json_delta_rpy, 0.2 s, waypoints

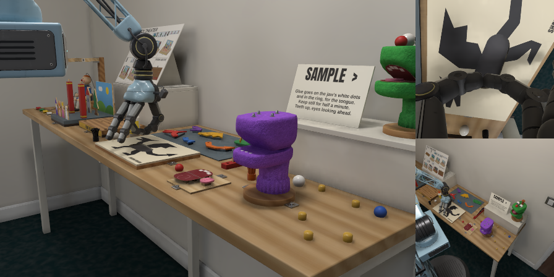R 385 462 55, -4 -2 -100, -87 -49 5, 0, tips 0 -14 157, 30 110 168, 0 6 159, -30 110 168. Camera 186 -746 313, 32 92 -22, 94 -33 -1

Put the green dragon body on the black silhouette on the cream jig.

{"arm": {"position": {"x": 19.1, "y": -3.2, "z": 19.6}, "rotation": {"roll": 0.0, "pitch": 0.0, "yaw": 0.2}, "grip": 0.01, "thumb": {"thumb_x": 0.0, "thumb_y": -3.0, "thumb_z": 0.5}, "index": {"index_x": 0.0, "index_y": 7.0, "index_z": -5.0}, "middle": {"middle_x": 0.0, "middle_y": 5.5, "middle_z": 0.5}, "ring": {"ring_x": 0.0, "ring_y": 7.0, "ring_z": -5.0}}}
